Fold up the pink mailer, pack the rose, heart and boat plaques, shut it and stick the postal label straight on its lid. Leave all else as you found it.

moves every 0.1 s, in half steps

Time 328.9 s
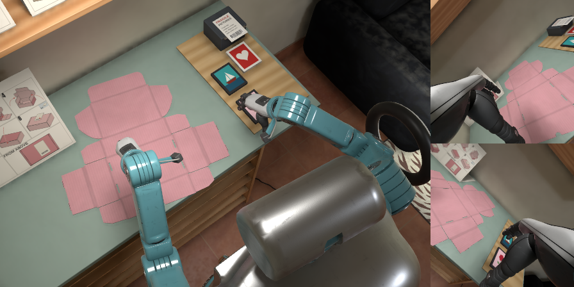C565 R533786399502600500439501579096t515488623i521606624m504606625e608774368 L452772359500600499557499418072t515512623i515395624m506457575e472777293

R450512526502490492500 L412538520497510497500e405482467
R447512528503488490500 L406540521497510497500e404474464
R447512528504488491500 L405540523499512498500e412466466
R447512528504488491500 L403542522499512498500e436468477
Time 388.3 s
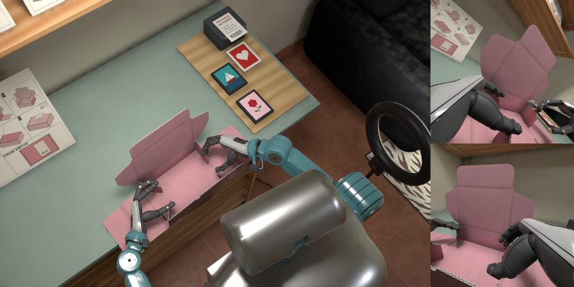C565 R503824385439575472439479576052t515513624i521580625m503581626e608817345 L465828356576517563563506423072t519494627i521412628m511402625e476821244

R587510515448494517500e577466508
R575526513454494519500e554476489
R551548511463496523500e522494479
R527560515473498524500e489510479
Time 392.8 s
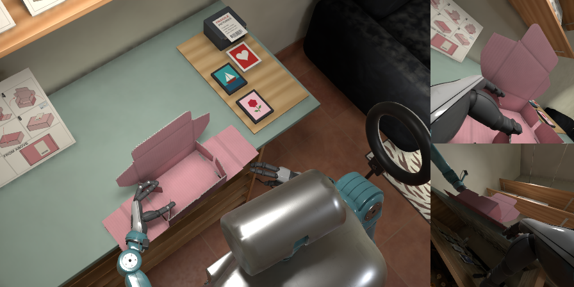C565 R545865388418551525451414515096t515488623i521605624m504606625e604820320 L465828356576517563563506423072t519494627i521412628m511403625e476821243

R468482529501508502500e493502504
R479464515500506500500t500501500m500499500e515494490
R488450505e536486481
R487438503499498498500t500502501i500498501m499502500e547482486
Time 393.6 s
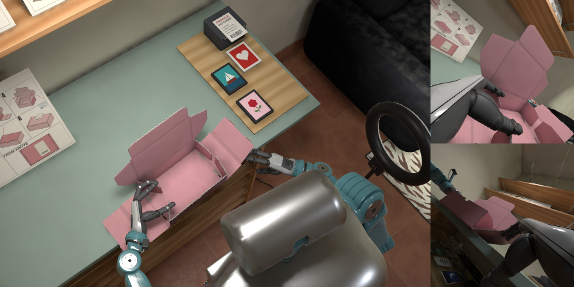C565 R537844390419554522448416514092t515493624i521599626m504601625e617815320 L465828356575517563563506423074t520495627i521411628m511401625e476821243

R470438490498478491500t501523502i500489502m500491500
R463442492499474489500t501522501i500489502
R456446493499470489500t501526499i500486502m500491500
R450452493499464489500t500513498i500493500m500494500
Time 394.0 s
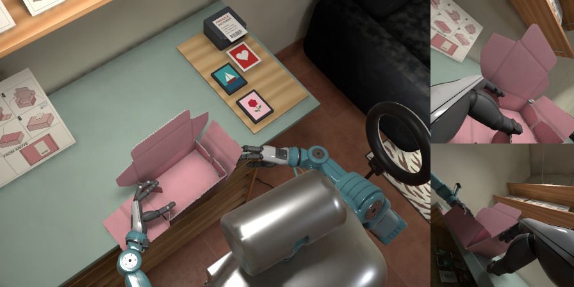C565 R530833388420560509440420506059t516515627i521587628m504592625e626811332 L465828356576517563563506423073t520494627i521411628m511402625e476821243

R443460495501460490500t501514496i500491498m500491499
R438468498501458490500t501509496m500491499
R435478502501456488500t500496499i500502498m500496500
R435488504503454488500t499489501i501502499m500495501
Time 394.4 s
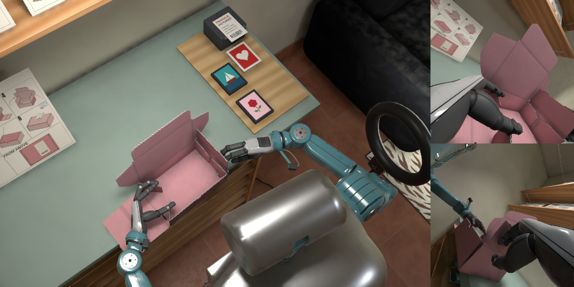C565 R517825385428567483435426484032t517531623i520574626m504581625e620808355 L465828356576517563563506423073t520494627i521411628m511402625e476821243

R437496504504456486500t498480502i501508499m500501501
R439506503507460483500t499489501i501506500m500498500
R442518499512464478500t500491500i500512500m500503500
R453522498515470475500t500498500i500507500m500501500
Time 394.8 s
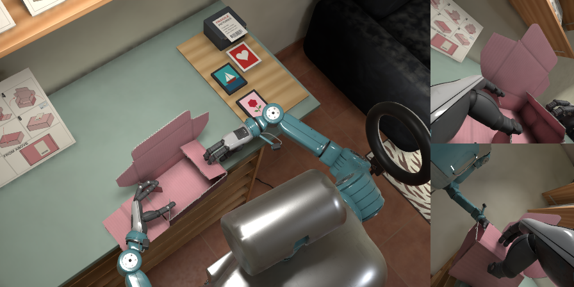C565 R505826385445576467435436460051t515514625i521579625m504581625e602806373 L465828356576517563563506423073t520494627i521411628m511402625e476821243

R467520500517478475500t500498500i500506500
R479514501513486483500i500499500
R489508501506494491500
hold
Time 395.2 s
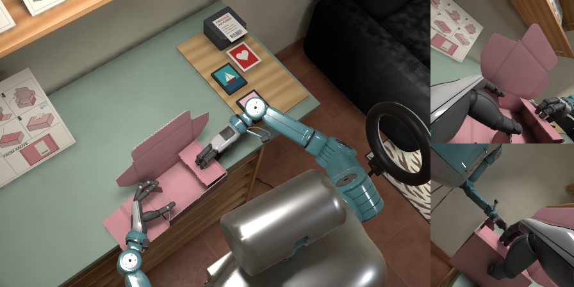C565 R501829385459585468433448447055t515512625i521583625m504582625e594803379 L465828356576517563563506423073t520494627i521411628m511402625e476821243

hold
R496506501507498489500t500501500i500498500
R493512502516496477500t500504500i500497500m500499500
R489518501525494469500t500507500i500496500m500498500
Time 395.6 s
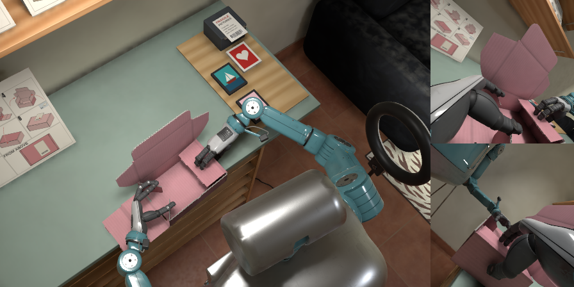C565 R501830385466590473430457443053t515513625i521581625m504582625e593801381 L465828356576517563563506423073t520494627i521411628m511402625e476821243

R489524501530494464500
R492526500530496464500t500506499i500496500m500496500
R496530499528500466500t500505499i500495500m500496500
R498530499524500471500m500496500
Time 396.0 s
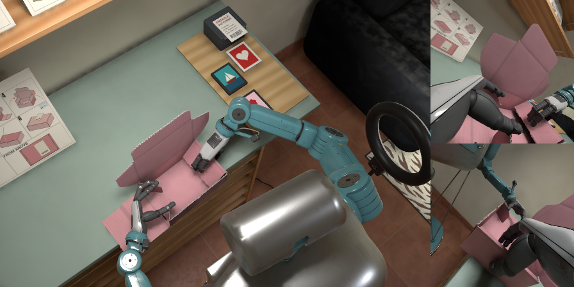C565 R500835386492599493425489435042t515520624i521577625m504578625e587797385 L465828356576517563563506423073t520494627i521411628m511402625e476821243

R499528502521500476500t500504500i500496500m500497500e479486511
R500522508512500485500t500504500i500496500m500497500
R503516511506500493500t500504500i500496500m500497500
R504510509t500503500i500496500m500496500
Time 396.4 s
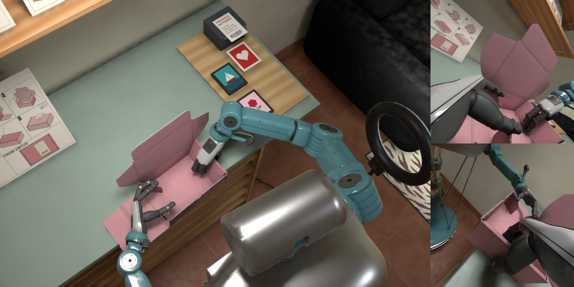C565 R501840387503600503424505435034t515525624i521573625m504574625e584795387 L465828356576517563563506423073t520494627i521411628m511402625e476821243

R502504507499500502500t500503499i500496499
R499502504498500501500t500503499i500495499m500497499
R499502504498500501500t500503499m500497499
R501500504498500501500t500503500i499495500
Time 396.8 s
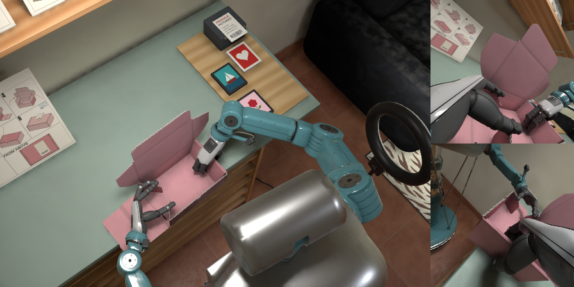C565 R501840387503600502424503435028t516528623i521571625m504572625e584795387 L465828356576517563563506423073t520494627i521411628m511402625e476821243

Rt500504500m500497500
R501500504497500503500t500504500i500494499m500496500
Rt500506499i500492498m500495499
Rt501507498i500491498m500494499
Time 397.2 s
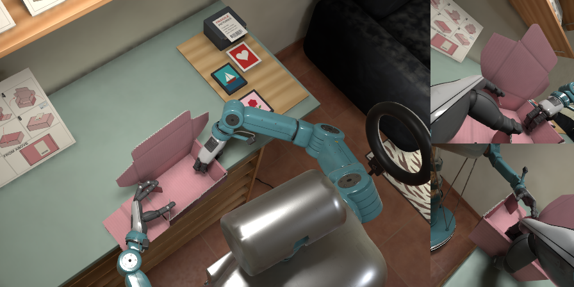C565 R501840388501600501425501434025t516530623i521570625m504570625e585795386 L465828356576517563563506423073t520494627i521411628m511402625e476821243

R501500502498502501500t501508498i499491498m500494499
R501500504497502503500t501509498i499490498
Rt501510497m500494498
R501500504499500502500t501512497i500489498m500493498
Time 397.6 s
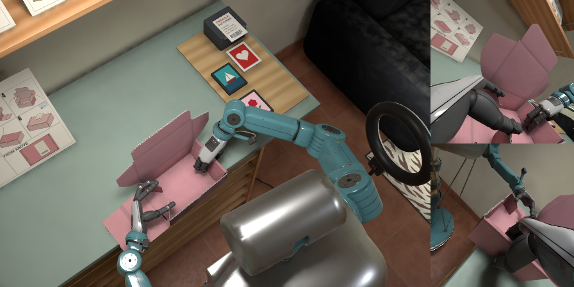C565 R502840388499600499424499435023t515531623i521569625m504570626e585796386 L465828356576517563563506423073t520494627i521410628m511402625e476821243

R501500504498500501500t501513496i500488497
R503500505498500501500t501513496i500487497m500492498
R503500505498500501500t501514495m500492497
R501500504498500501500t502515495i499486496m500491497
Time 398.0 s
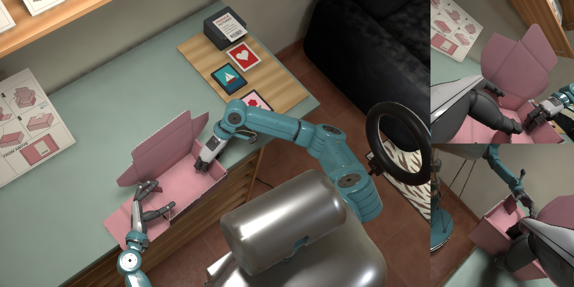C565 R502840388498600498424497435022t515532623i522569625m504569626e586796386 L465828356576517563563506423072t520494627i521410628m511402625e476821243

R501500502497500503500
R501498502t502516495i499485496m500491497
R501498502t502518494i499485496m500491497
R499498502499500502500
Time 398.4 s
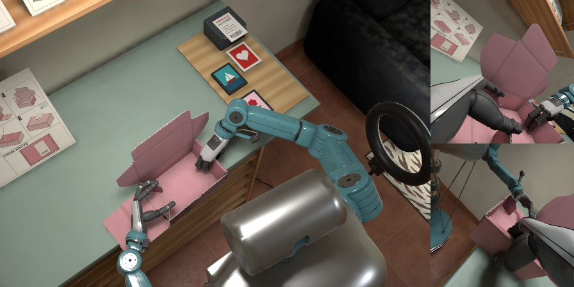C565 R502840388497600497424495435015t515535622i521564625m504565625e587796386 L465828356576517563563506423072t520494627i521410628m511402625e476821243

Rt503519493i500485495m500492497
Rt503520492i500486495m501492497
Rt503521492i500486495
Rt502520492m500495499
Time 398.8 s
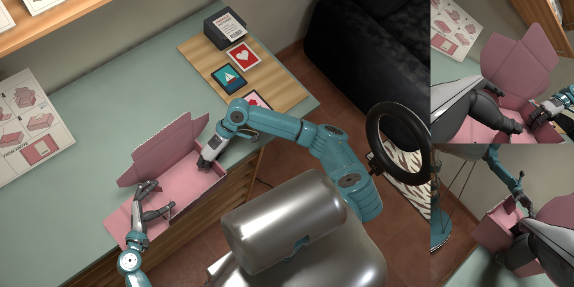C565 R503840389496600497424495435005t516539622i521558623m505559623e587796386 L465828356576517563563506423073t520494627i521410628m511402625e476821243

Rt502521491i499489496m500495499
Rt502522490i499487496m500494499
R496498499498500501500t503524489i499486495m500493498
hold
R496500499497500503500t503525489i499485495m500492497
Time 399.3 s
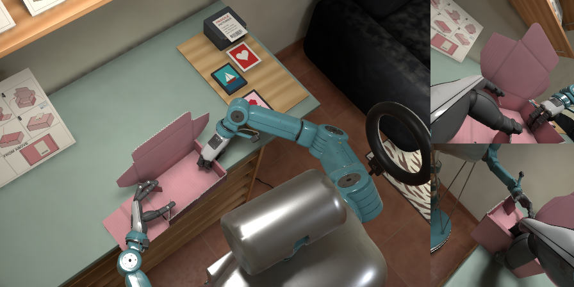C565 R503840389495600496424494435004t516539622i521557624m504558624e587796386 L465828356576517563563505423073t520494627i521410628m511402625e476821243

R496498499497500503500i499485494
R496498499497500503500
R496498499497500503500
R498498501497500503500
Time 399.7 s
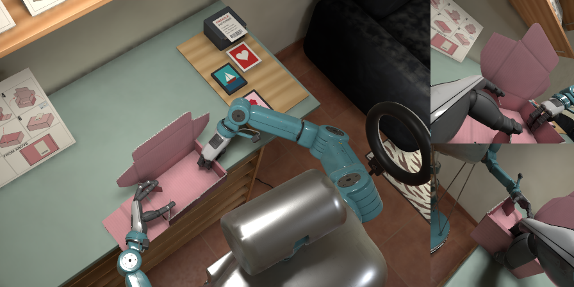C565 R503840389493600494424491435004t516539623i522557625m504558624e588796385 L465828356576517563563505423073t520494627i521410628m511402625e476821243

R498498501497500503500
R498498501497500503500
hold
R496498499498500501500
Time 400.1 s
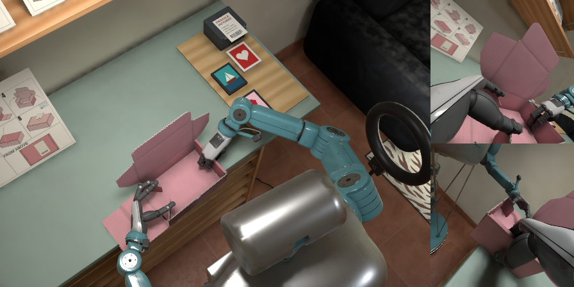C565 R503840389491599493425488435003t516539623i522557625m504558624e589797385 L465828356576517563563505423073t520494627i521410628m511402625e476821243

hold
hold
R496504499509500490500i499486494m501492495
R495510497518500480500
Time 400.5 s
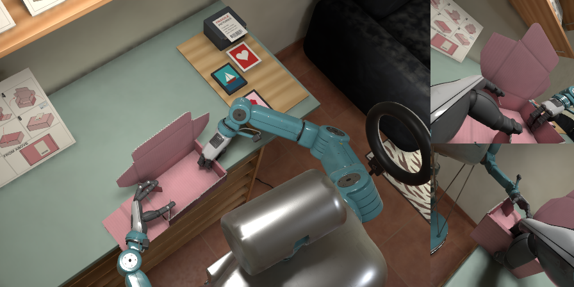C565 R503840389494600495424492435003t516539623i522557625m504558624e588796386 L465828356576517563563505423073t520494627i521410628m511402625e476821243

R495514497521500476500
R497518497519500476500t501519492i498490496m500494497
R499518498513502483500t500507498i499497499m500498500
Rt500500499i500501500m500501501
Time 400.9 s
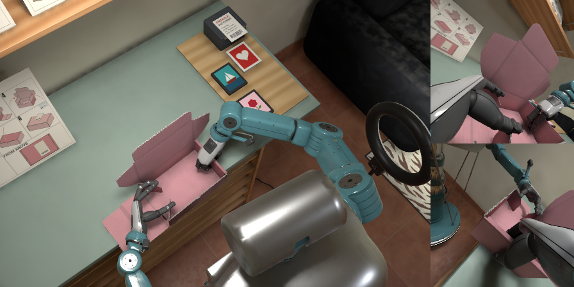C565 R502841388508599508424511436004t516538623i521557624m505557623e583794387 L465828356576517563563505423072t520493627i521410628m511402625e476821243

Rt500500499i501502501m500502501
Rt500499499i501502500m500503500
Rt500499500i500503500m500503500
Rt500495500i500506500m500505500
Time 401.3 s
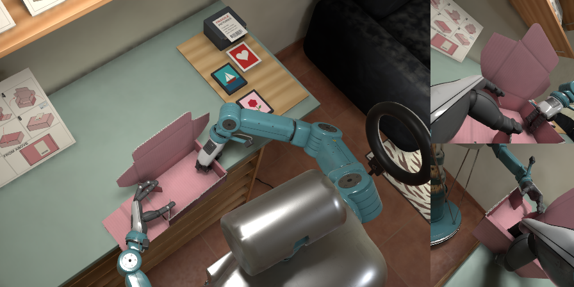C565 R502842388509599508424512436009t516536623i522559624m505560624e583795387 L465828356576517563563506423073t520494627i521410628m511402625e476821243

Rt500492501i499508501m500504501
Rt500494501i499509501m500503501
Ri499510502m500502501
R499502502i499509502m499502501
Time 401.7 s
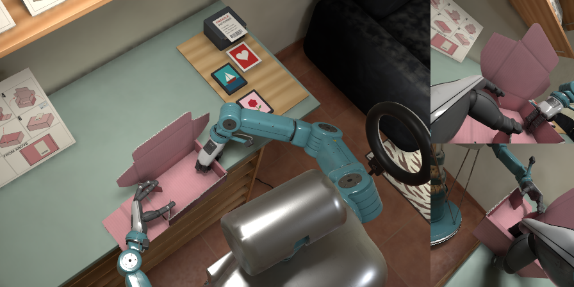C565 R503842388509599508424512436019t516529624i521563624m505564624e583795387 L465828356576517563563506423073t520494627i521410628m511402625e476821243

R499490502498500501500t500499501i500509502m499503501
R499476502495500503500i500508502m500501501
R499456502494500507500i500499500
R501444502494500509500i500495500
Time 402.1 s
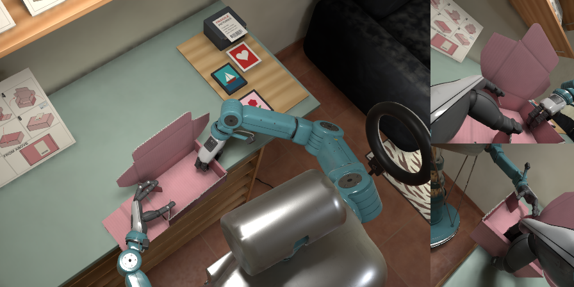C565 R503836388506600505424508436026t515528625i521572626m504566626e584793388 L465828356576517563563506423073t520494627i521410628m511402625e476821243

R501440502492500508500
R501440504492500508500i501497500
R507448506497500503500
R513462507503500497500
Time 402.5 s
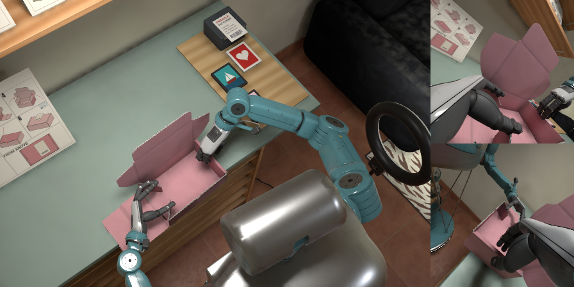C565 R504823389501600501424501436024t515528625i521566626m504566626e586790390 L465828356576517563563506423073t520494627i521410628m511402625e476821243

R514486510504500493500
R512508511504500493500
R506522508
R501526504
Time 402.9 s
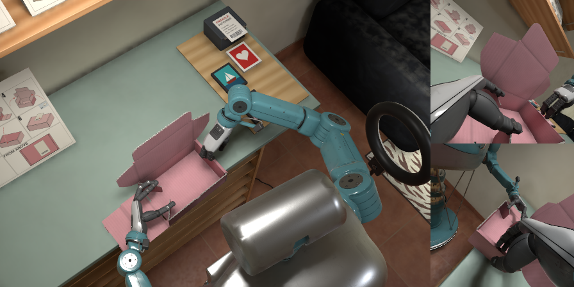C565 R506823391504600504424506436023t515528625i522566626m504566626e587789391 L465828356576517563563506423073t520494627i521410628m511402625e476821243

R499526502501500498500
R501534502i499501500
R503536505m500501500
R504530507i499504501
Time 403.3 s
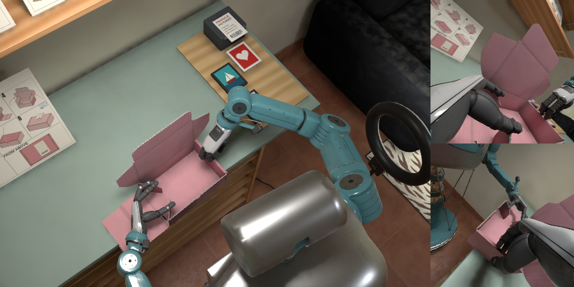C565 R505824390503600503424505435020t515528625i521563624m504563624e587789391 L465828356575517563563506423072t520493627i521410628m511402625e476821243

R506514508m500504501
R503496505t500498500i499508502m500507501
R484484492501506498500i500507502m500506501
R460474473499514504500t500497500i500505501
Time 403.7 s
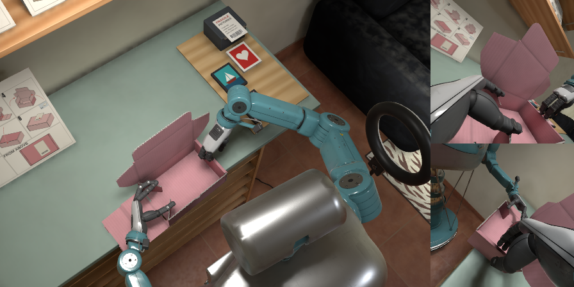C565 R506823390505600504423506436027t515527625i521568626m504568625e586789391 L465828356576517563563506423073t520494627i521410628m511402625e476821243

R443480458497518505500t500494500i500504500m500504500
R439492455496520507500t500498500i500499499m500500499
R453500467498518506500t500494500i500504499m500505500
R473502478499516504500t500498500i500501500m500501500
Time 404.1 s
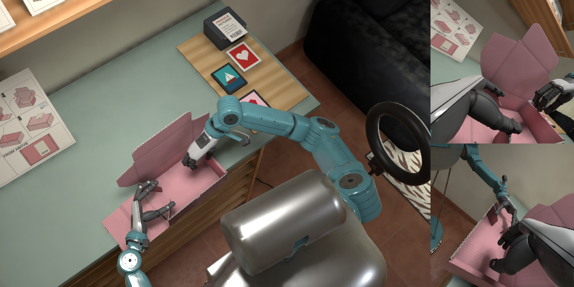C565 R494820381501600501415501448035t515522625i521572625m504572625e580791389 L465828356576517563563506423072t520493627i521410628m511402625e476821243

R485504488499512504500t500493500i500506500m500506500
R490504491499510504500t500498500i500501500m500501500
R493504494501510502500t500493500i500506500m500506500
R495504495501510502500t500498500i500502500m500501500
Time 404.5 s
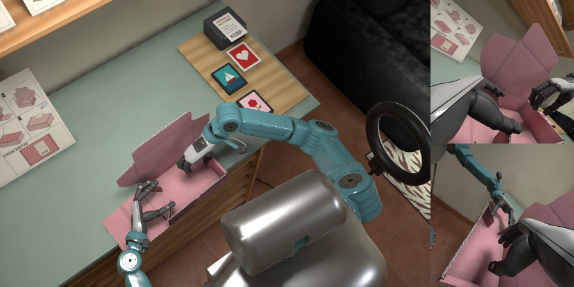C565 R491820379499600501411499455043t515518625i521576625m504576625e580793388 L465828356576517563563506423072t520493627i521410628m511402625e476821243

R499506496502510501500t500494500i500507500m500506500
R499506496502508501500t500499500i500501500m500502500
R499506496501508502500t500494500i500506500m500507500
R499506496501510502500t500498500i500502500m500502500
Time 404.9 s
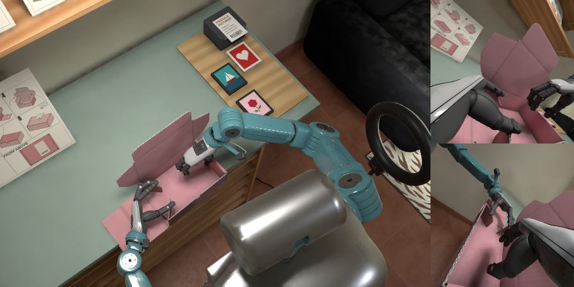C565 R491821377498600503407499462054t515513625i521581626m504582625e581795387 L465828356576517563563506423072t520493627i521410628m511402625e476821243

R499506496502510501500t500493500i500507500m500506500
R497508495500508500500t500497500i500502500m500502500
R498510493500508500500t500493500i500506500m500507500
R497516495502510501500t500496500i500503500m500503500
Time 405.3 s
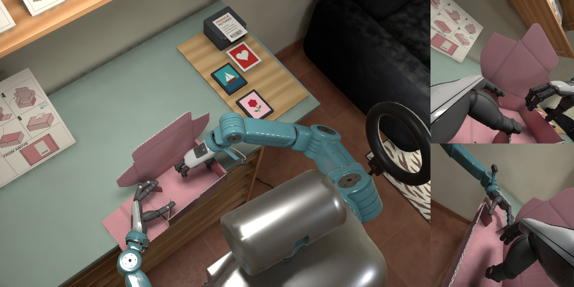C565 R491822376497600504405498469065t515507625i521587626m504587625e582796386 L465828356576517563563506423072t520493627i521410628m511402625e476821243

R494532498502512501500t500492500i500508500m500508500
R487552503499512502500t500488500i500511500m500511500
R481574509500514500500t501485498i500514499m500516500
R478588513500514500500
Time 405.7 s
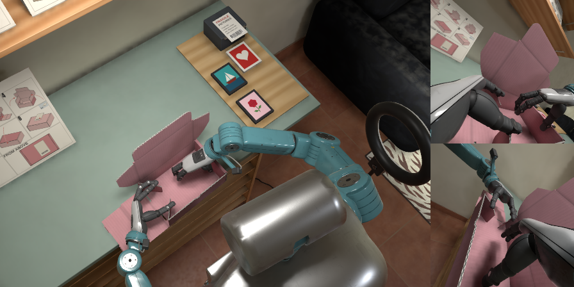C565 R489833376497600504402498478092t515493625i521601625m504600625e582801382 L465828356575517563563506423072t520493627i521410628m511402625e476821243

R485578509500510500500i500505499
R493558502
R498532501
hold
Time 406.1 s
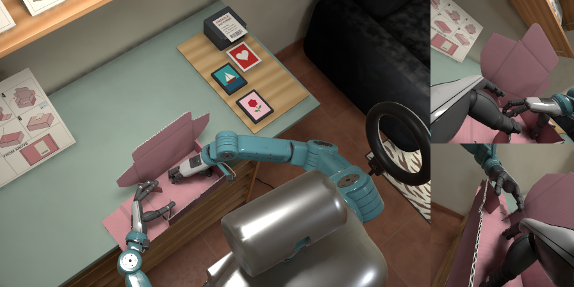C565 R486843377496600505402497482096t515486622i521605625m504605625e582804378 L465828356575517563563506423072t520493627i521410628m511402625e476821243

Rt500502501
Rm500503501
Rt500503501
hold
Rt500504501m500504501 L498516501
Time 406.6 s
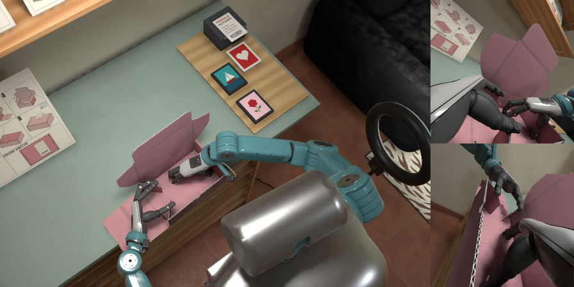C565 R486843377495600505402496482096t515486622i521605625m504605625e582804378 L465828356575517563563506423072t520493627i521410628m511402625e476821243

L498502499
Rm500505500 L495484497i500497499
Rt500505501m500505500 L484472475
L471466451i500498499
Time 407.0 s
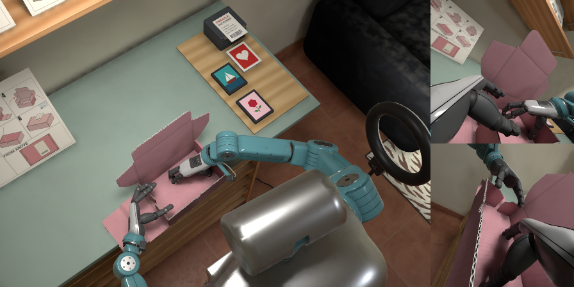C565 R486843377495600505402496482096t515486622i521605625m504605625e582804378 L463823352576518563563503423072t516494627i521411628m505404626e474820240

Rt500506501m500506500 L455474426501504502500i500497499m499500500
L456488431502508507500t499511498i500488497m499497500
Rt499506501 L476496465i500489497
hold
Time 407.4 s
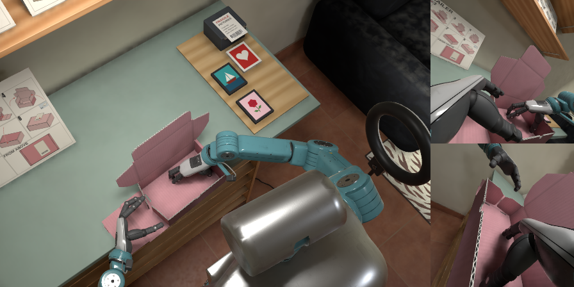C565 R486843377496600505402497482096t516487622i521605625m505606625e582804378 L457820341577520561561506421085t515503625i521405627m504401626e471816231

Rt499507502 L497502503
Rt499507502
R498502501500500500500t499507501 L498502501
Rt499506501 Lt500499500i501493498
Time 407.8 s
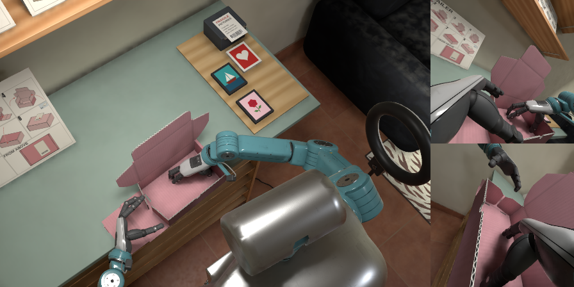C565 R486842377496600505402497483096t515490623i521605625m504610625e582804378 L457820341577520560561506421087t515505625i521405627m504401626e471816231

Rm499502500 Lt500495501i500495499m500501500
Rt500504501m500497500 Lt500490502i500499500m500503500
hold
Rm500497500 Lt500494501
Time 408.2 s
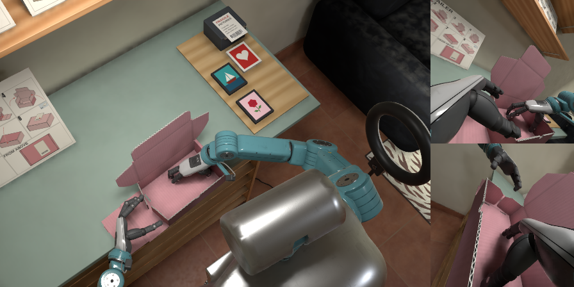C565 R486843377497600505402498483096t515490623i521605625m504608625e582804378 L457820341577520560561506421078t515496627i521403627m504404626e471816231

Lt500497500i500501500m500501500
Li500501500m500501500
Lt500498500i500501500m500501500
Lt500511498i500496499m500497500
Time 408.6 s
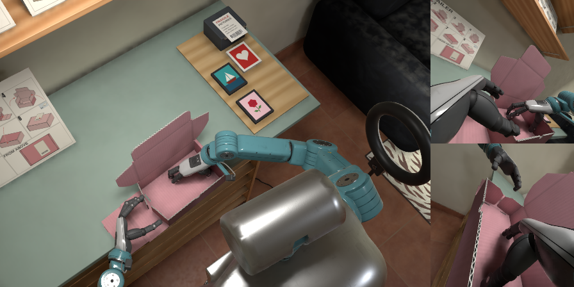C565 R486843377497600505402498483096t515490623i521605625m504607625e582804378 L457820341577520560561506421074t515494626i521404627m504404626e471816231

R502510499 L497500495i500497499
R505520497498498499500t501503501 L492498483503502503500t500511498i500496498m500496499
R505524497t501504501 L470504457507516520500t500508499i500495499m500494500
L442510429514530543500t500503500i500497500m500498500
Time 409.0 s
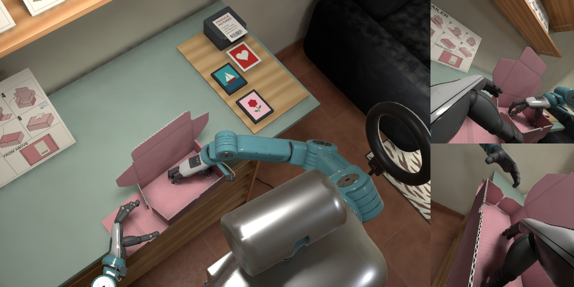C565 R486843377497600505402498482096t514489623i521605625m503607625e582804378 L452821334579526555553515417095t515508624i521397625m504398626e469815229

Rt502504501 L446518415519528561500t500505499i500496499m500495500
R506524500 L472532416522518572500t500501500i501500500m500499500
Rt502504501m501500501 L506548421520502580500t500503499i500497499m500496500
L530560425521490584500t500501500i500499500m500499500
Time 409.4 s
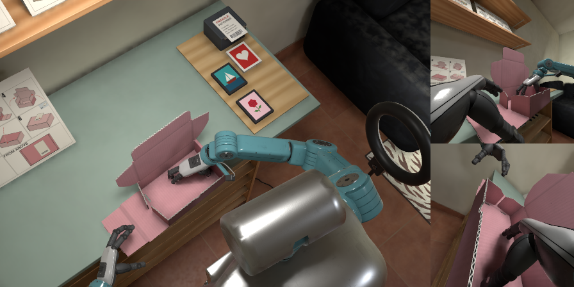C565 R486843377497600505402498482096t515489623i521605625m504607625e582804378 L448830316560558556528550418096t515510624i521395625m504395626e471812222

Rt502504501 L541570432524482583500t500502499i500498499m500498499
Rt503504501m501499501 L539578440525476577500m500499500e639488476
L531576454524476566500e610486492
L522572473521478553500i500497499e573492507
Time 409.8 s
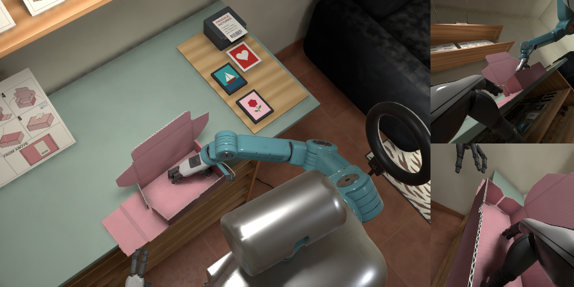C565 R486843377497600505402498482096t515490623i521605625m504607625e582804378 L454846304514566574507573433096t515512623i521398625m504394625e499810216

Rm501499501 L511552488514486533500e537498510
L503522497505494514500
L499504502
hold
Rt503504501m501499500
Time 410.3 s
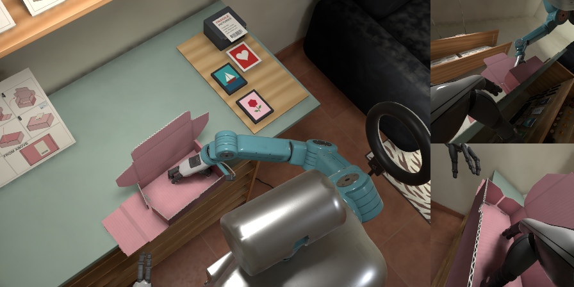C565 R486843377497600505402498482096t515489623i521605625m504607625e582804378 L455851304503564577503577436096t515512623i521396625m504394626e504810218

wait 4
Rm501498501
hold
hold
hold
Rt504504501
hold
hold
Rm501498502
hold
hold
